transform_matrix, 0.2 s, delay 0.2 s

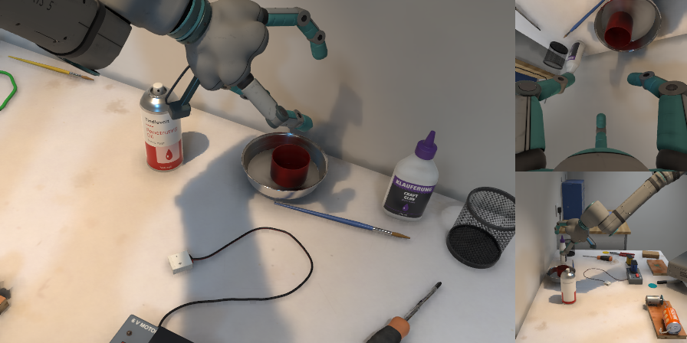R 564 512 207, 77 0 -64, 16 97 18, 106, tips 0 -63 178, 54 32 178, -54 31 179. Camera 299 -16 601, 28 67 -69, 94 -33 6
matrix: -0.623 0.156 0.767 0.564 0.240 0.971 -0.002 0.512 -0.745 0.183 -0.642 0.207; gripper: 0.106; thumb: 0.000 -0.063 0.178; index: 0.054 0.032 0.178; middle: -0.054 0.031 0.179

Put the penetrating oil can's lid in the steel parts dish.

done
